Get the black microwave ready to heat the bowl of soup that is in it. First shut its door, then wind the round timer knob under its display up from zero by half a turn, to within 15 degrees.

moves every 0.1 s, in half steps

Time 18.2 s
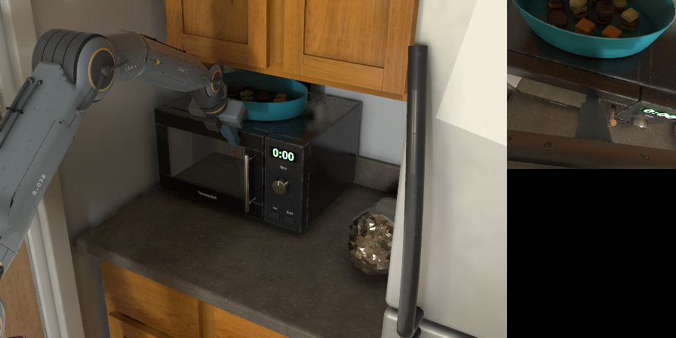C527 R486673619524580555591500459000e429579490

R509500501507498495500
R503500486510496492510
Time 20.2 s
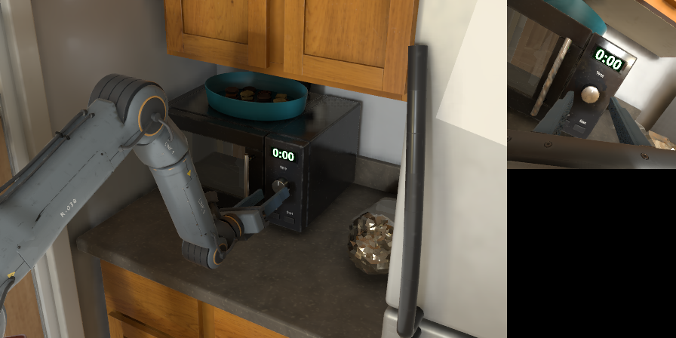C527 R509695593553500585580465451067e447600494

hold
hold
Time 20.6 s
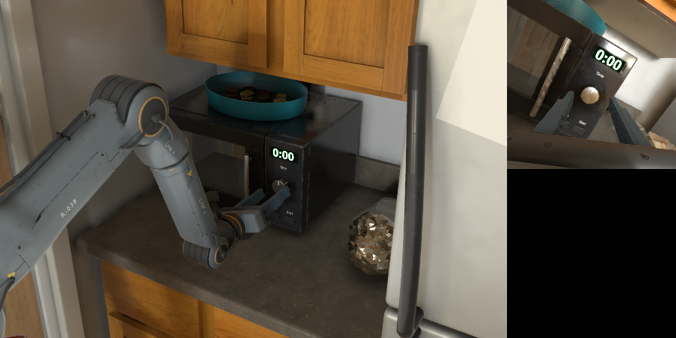C527 R510695594553500585580465451067e448600494

R518502534
R521502541
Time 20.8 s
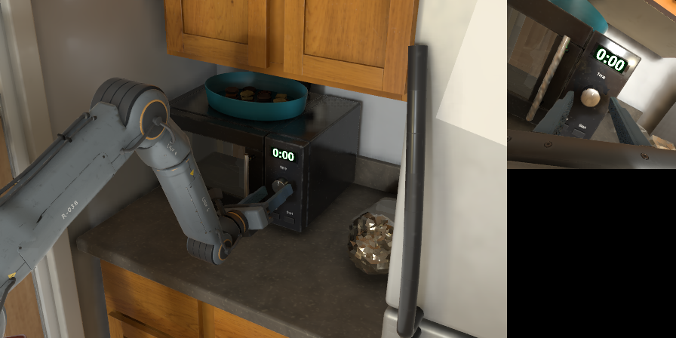C527 R512695598553500585580465451063e448602495

R517502536
R512502525
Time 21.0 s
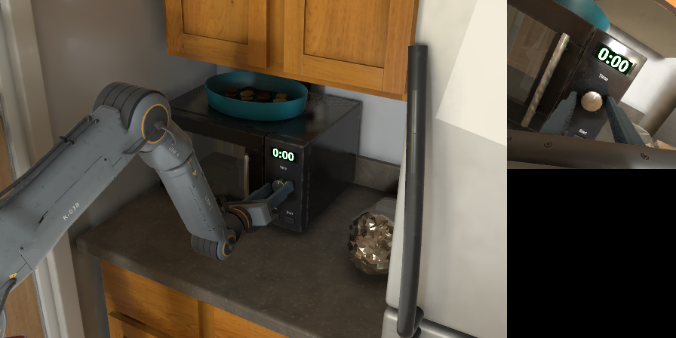C527 R514695602553500585580465451056e448604496

R507502512
hold
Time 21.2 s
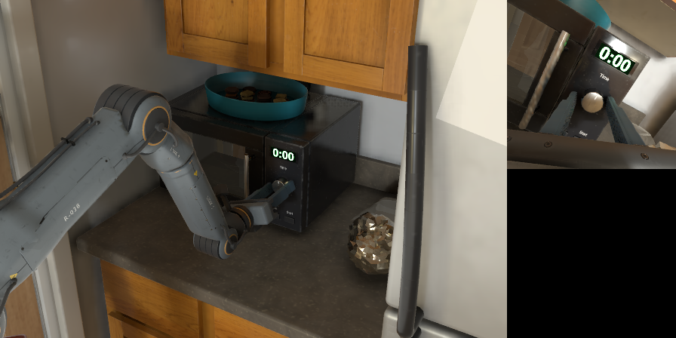C527 R514695603553500585580465451056e448605496

R500498500
R500498500499500503460
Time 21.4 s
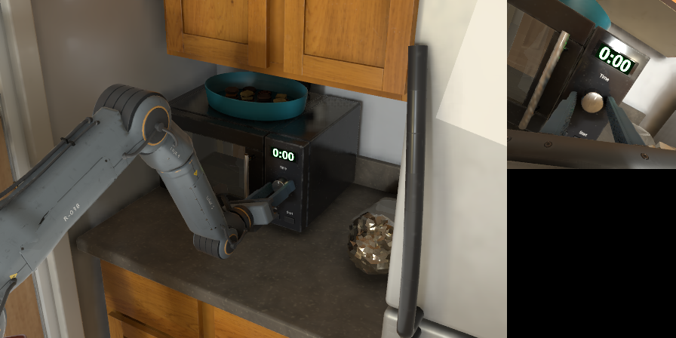C527 R514695603553500585580465451056e448605496

R500498500500500500460
R500500500500500500460
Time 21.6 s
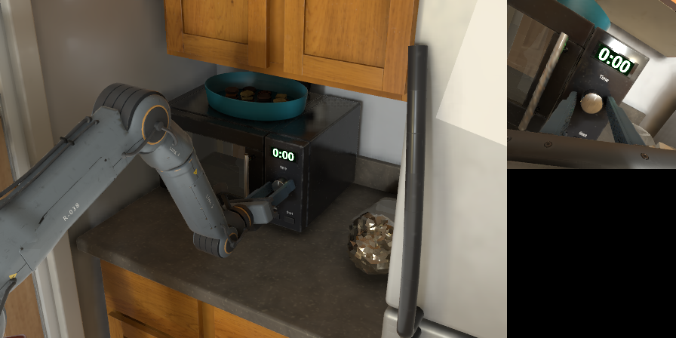C527 R514695603553501585580465451056e448604496

R500502500
R500498500500500500460
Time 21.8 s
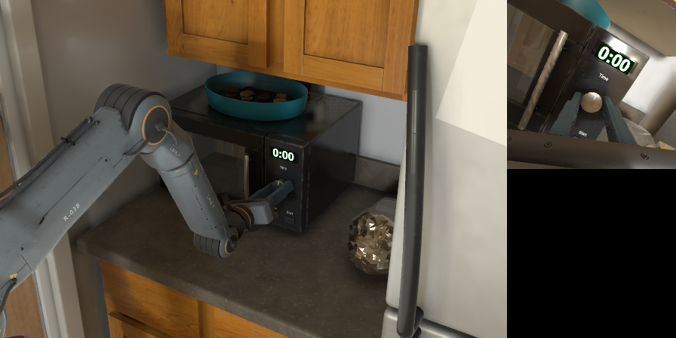C527 R515695603553501585580465451041e448605496

R498500501500500500490
R498500501504500505490
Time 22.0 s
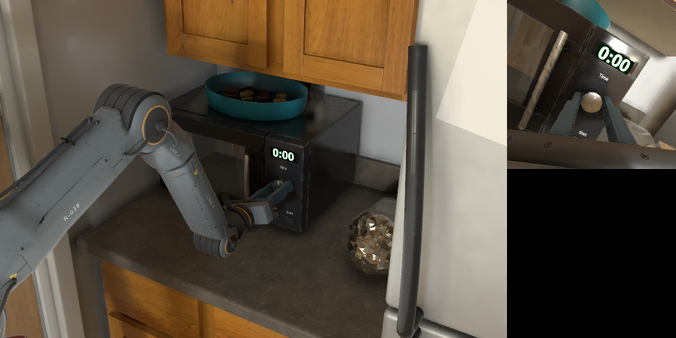C527 R515695603553501585580466451041e448605496

R498500501523500536490
R498500501543500571500
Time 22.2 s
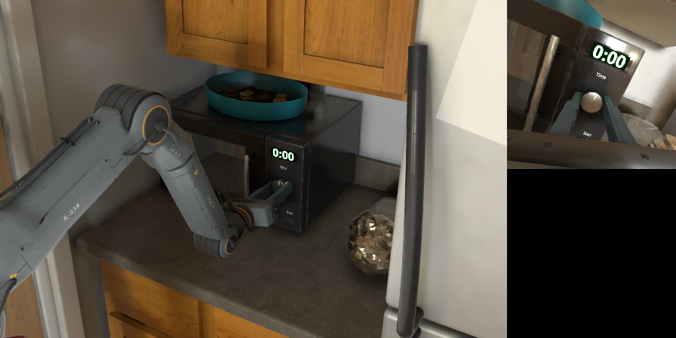C527 R514695603553501585584484448041e448605496

R498500501555500590500
R500498500559500593500
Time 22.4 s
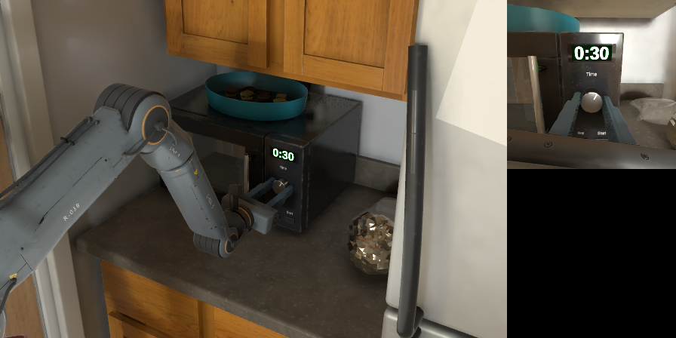C527 R514695603553501585584515448041e448604496

R500500500558500591500
R500500500559500593500
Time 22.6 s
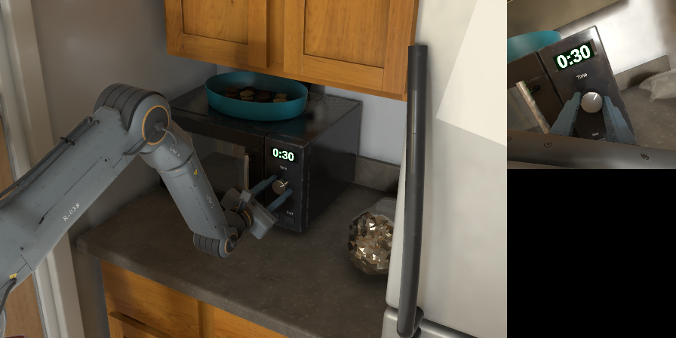C527 R514695603553501585568559457041e448605496

R500500500558500591500
R500500500558500591500
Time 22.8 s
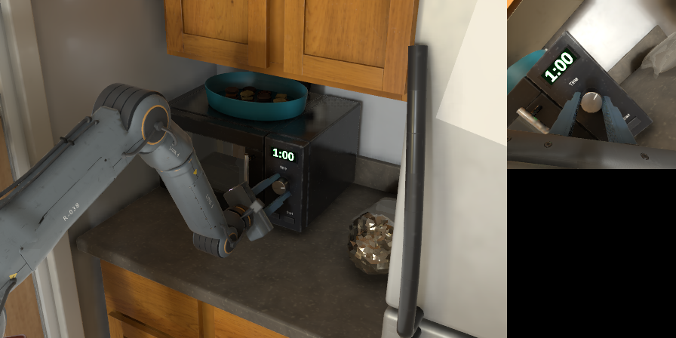C527 R514695603553501585551580468041e448604496

R500500500558500591500
R500500500558500591500
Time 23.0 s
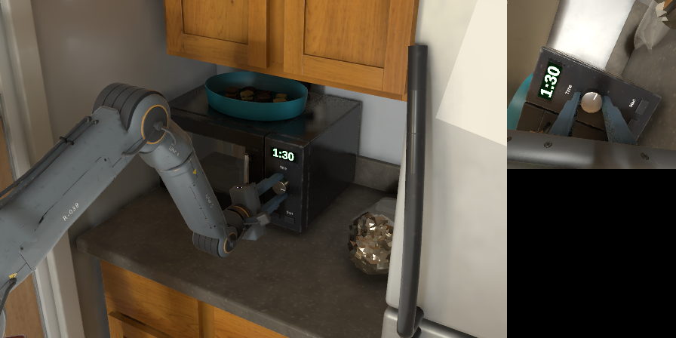C527 R514695603553501585513599491041e448604496

R500502500558500591500
R502502499559500593500
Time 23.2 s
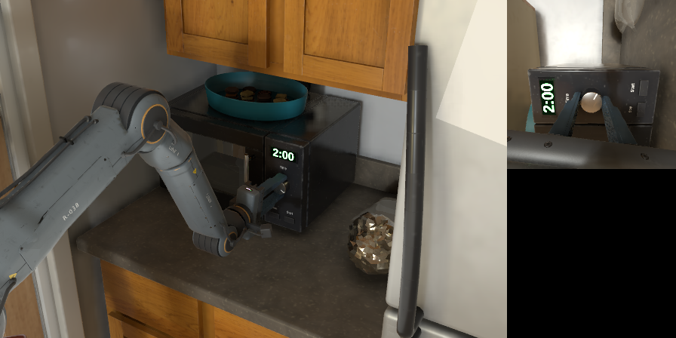C527 R514695603553501585487599506041e448604496

R502502499558500591500
R502504499559500593500
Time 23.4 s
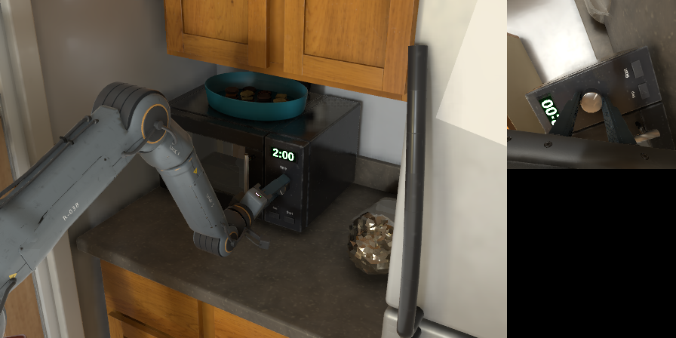C527 R514695603552501585450581530041e448604496

R502504499559502593500
R502504499555502588500
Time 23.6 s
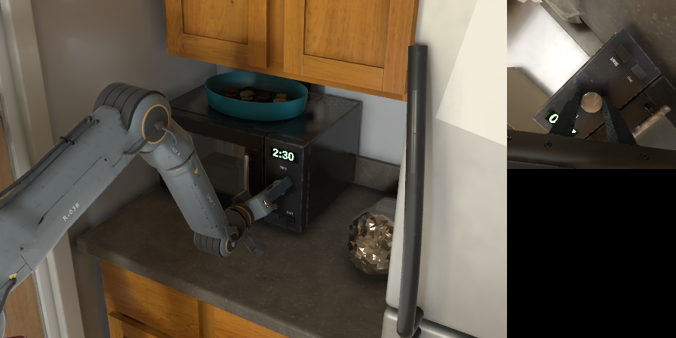C527 R514695603552501585427553544041e448604496

R500504500536502557500
hold
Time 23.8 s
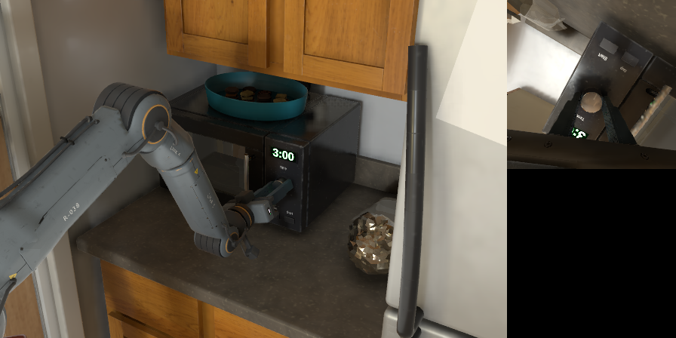C527 R514695603552501585420535548041e448604496

hold
R500506500500502500500
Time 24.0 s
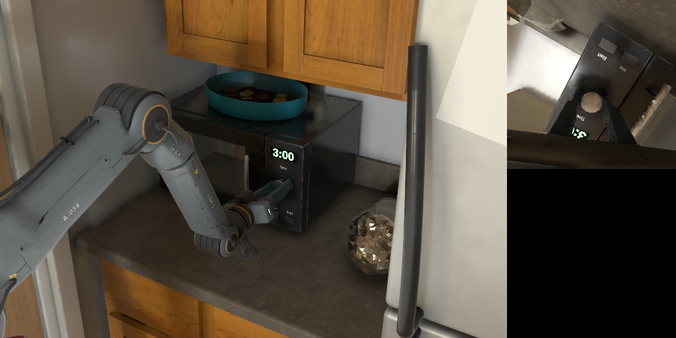C527 R514695603552501585420535549041e448604496

hold
hold
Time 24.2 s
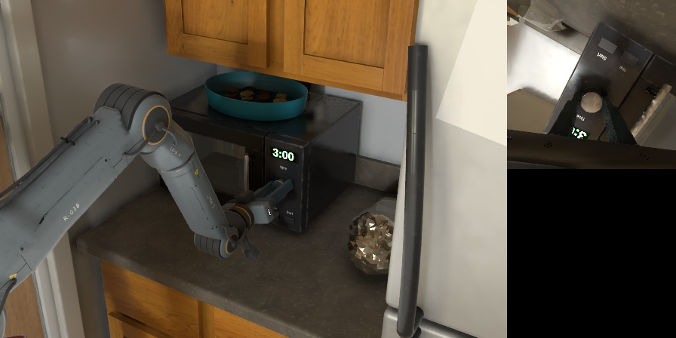C527 R514695603552500585420534549041e448604496

R500506500497502499524
hold
hold
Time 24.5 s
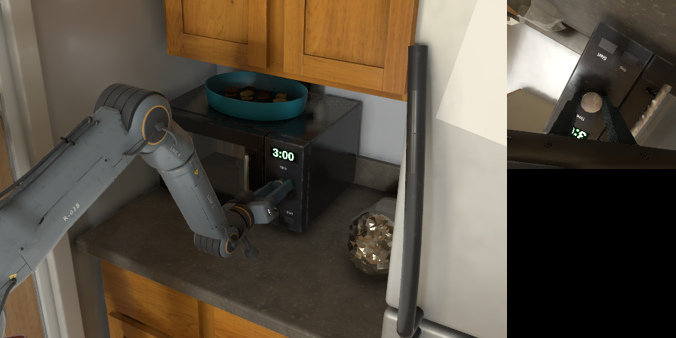C527 R514695603552500585420535549041e448604496

hold
hold
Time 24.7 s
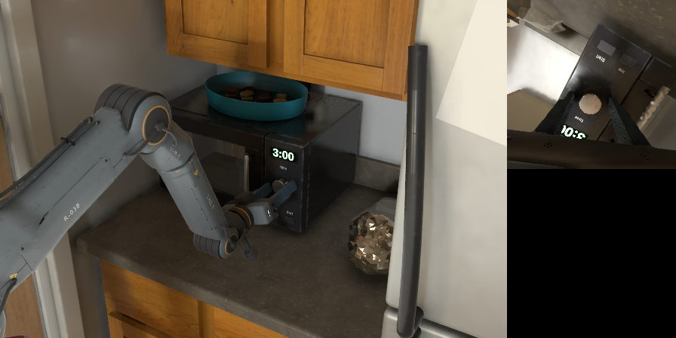C527 R514695603552501585420535549065e448605496

R502498499500500500500
R499498496
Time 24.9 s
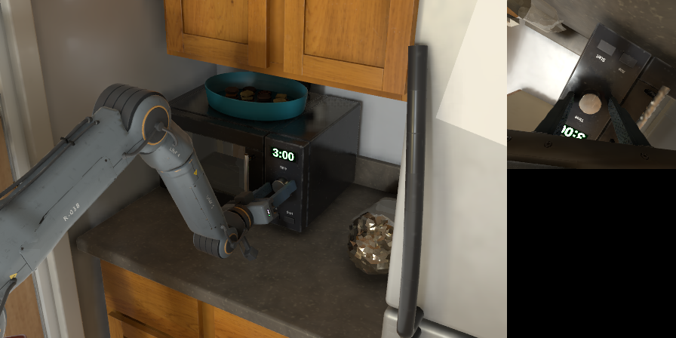C527 R514695603552501585420535549065e448605496

R486498475
R470500452
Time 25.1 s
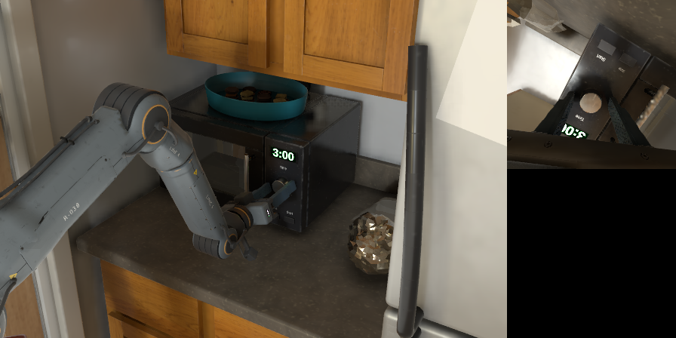C527 R513695601552501585420535549065e448603496

R456500427
R448498413500500500540
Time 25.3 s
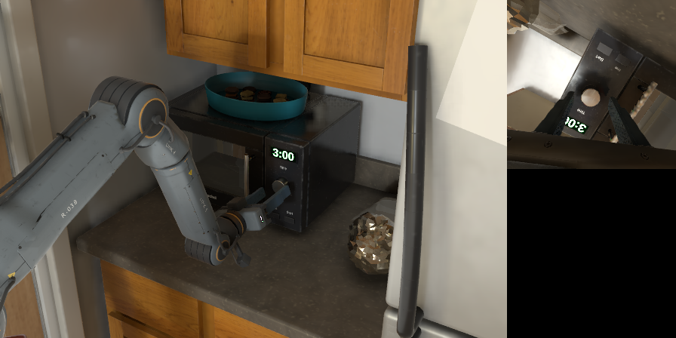C527 R509695594552501585420535549065e447600494

R449498415500500500540
R459500430500500500540
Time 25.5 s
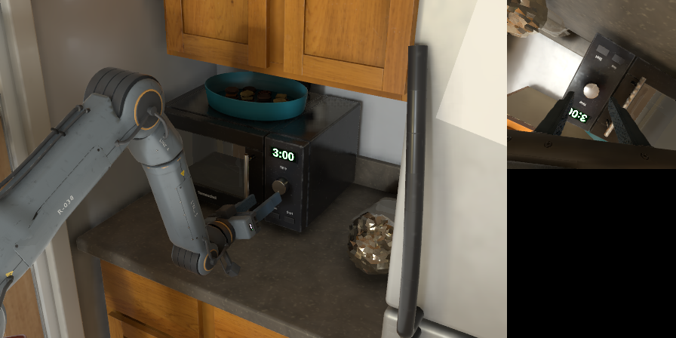C527 R503695585552501585420535549065e446596493

R475500458502500499540
R491500484502500499540
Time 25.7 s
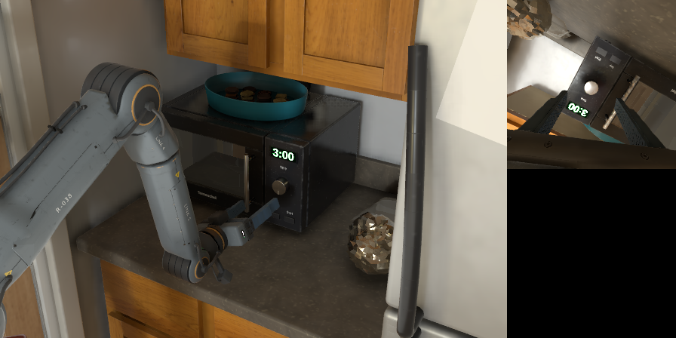C527 R500695580552501585420535549101e446594492

R499500498500500500527
hold
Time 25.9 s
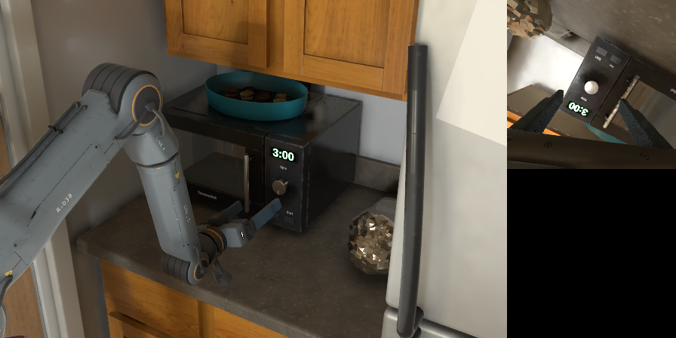C527 R500695579552501585420534549106e446594492

hold
hold
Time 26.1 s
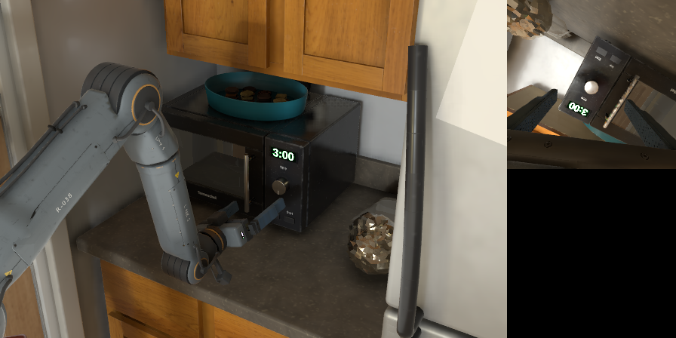C527 R500695579552501585420535549128e446594492

hold
hold
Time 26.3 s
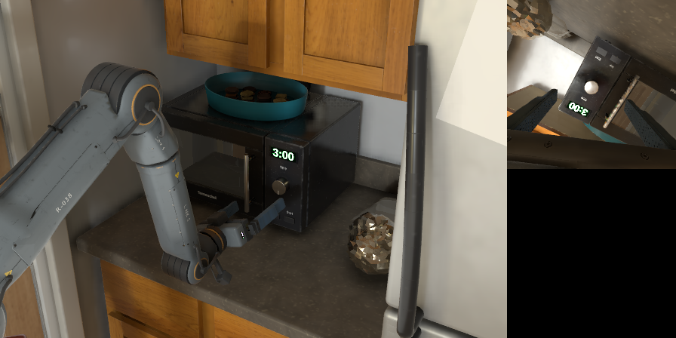C527 R500695579552501585420535549128e446594492

hold
hold
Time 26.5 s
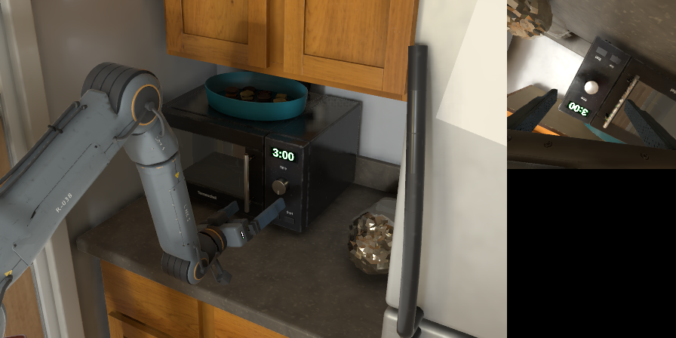C527 R500695579552501585420535549128e446594492

hold
hold
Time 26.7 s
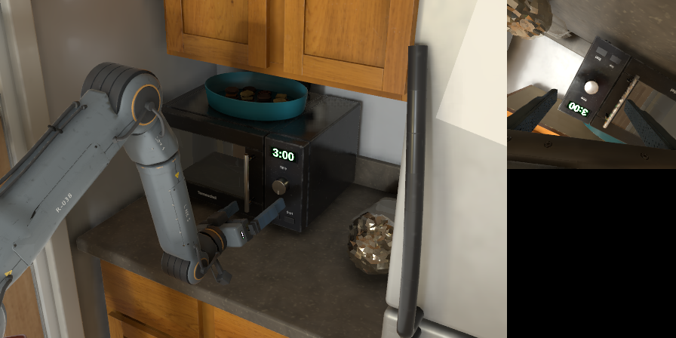C527 R500695579552501585420535549128e446594492

done
